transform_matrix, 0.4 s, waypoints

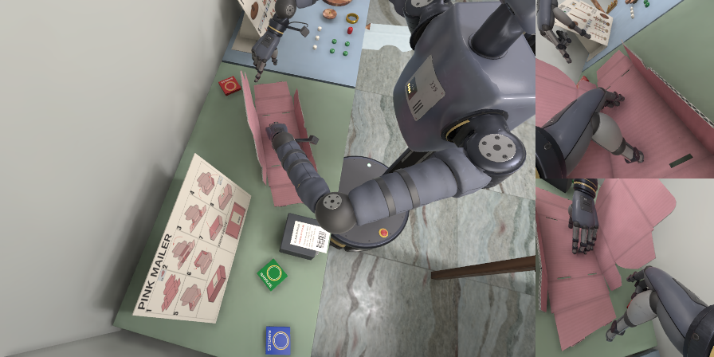R 503 -328 124, 6 4 -100, 67 74 7, 72, tips 15 -13 123, 15 104 124, 6 44 74, -10 40 66, -21 39 60. L 461 -73 15, 2 -3 -100, -5 100 -3, 96, tips 15 13 122, 21 -106 124, 4 -103 125, -12 -107 122, -28 -104 102. Base. Camera 546 470 973, -3 -38 -92, -100 6 1
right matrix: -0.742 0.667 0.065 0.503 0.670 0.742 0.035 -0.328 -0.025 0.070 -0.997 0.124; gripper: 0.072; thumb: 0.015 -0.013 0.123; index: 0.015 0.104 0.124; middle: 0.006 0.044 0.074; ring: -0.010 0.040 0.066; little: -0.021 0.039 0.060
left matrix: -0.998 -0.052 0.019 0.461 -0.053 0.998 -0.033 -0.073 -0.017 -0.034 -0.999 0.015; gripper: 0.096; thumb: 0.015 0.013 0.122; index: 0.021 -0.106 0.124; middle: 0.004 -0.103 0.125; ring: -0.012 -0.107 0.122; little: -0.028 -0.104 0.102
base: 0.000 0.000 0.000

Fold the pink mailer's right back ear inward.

right matrix: -0.824 0.567 0.000 0.552 0.567 0.824 0.004 -0.348 0.002 0.003 -1.000 0.064; index: 0.015 0.106 0.124; middle: 0.006 0.044 0.075; ring: -0.010 0.040 0.065
left matrix: -0.998 -0.056 -0.001 0.458 -0.056 0.998 -0.003 -0.067 0.001 -0.003 -1.000 -0.003; gripper: 0.087; thumb: 0.018 0.008 0.123; middle: 0.005 -0.088 0.128
